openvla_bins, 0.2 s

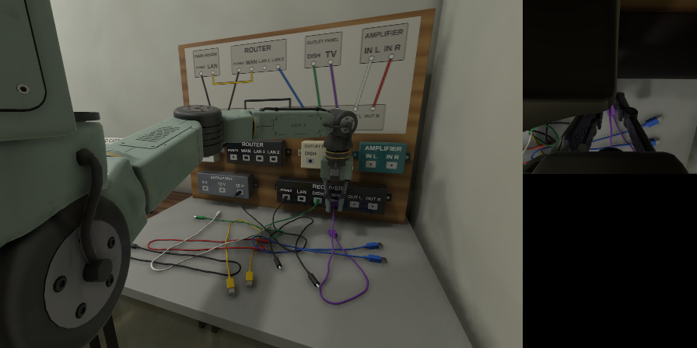R 221 92 711, 7 92 37, 94 7 -34, 20. Base. Camera 1130, -2 -97 -25

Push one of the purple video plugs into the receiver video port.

130 127 131 128 129 127 22 128 128 128
